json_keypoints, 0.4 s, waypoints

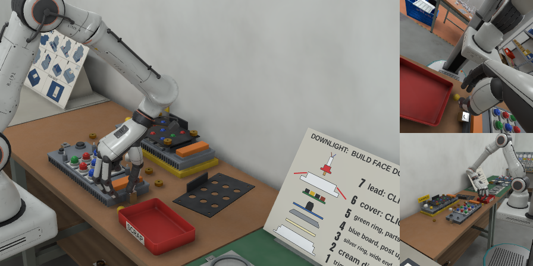R 401 -82 76, 0 0 -100, -96 26 0, 26, tips 22 43 176, 33 90 177, 9 91 177, -14 57 93, -30 55 84. Base. Camera -459 -1275 909, 64 65 -41, 72 -69 1
{"arm": {"points": [401.3, -81.9, 196.5, 423.6, -87.7, 76.5, 378.9, -75.4, 76.5], "thumb": [21.9, 42.8, 175.6], "index": [33.4, 90.3, 177.5], "middle": [8.9, 90.6, 177.1], "ring": [-14.3, 57.1, 92.9], "little": [-30.2, 55.4, 84.1]}, "base": [0.0, 0.0, 0.000]}

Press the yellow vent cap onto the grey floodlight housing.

{"arm": {"points": [398.3, -84.2, 182.6, 422.9, -91.8, 62.7, 374.3, -77.8, 62.5], "thumb": [21.5, 40.9, 176.1], "index": [33.4, 92.4, 178.2], "middle": [8.9, 92.7, 177.6], "ring": [-14.0, 57.2, 93.8], "little": [-29.7, 55.9, 83.8]}, "base": [0.0, 0.1, 0.000]}
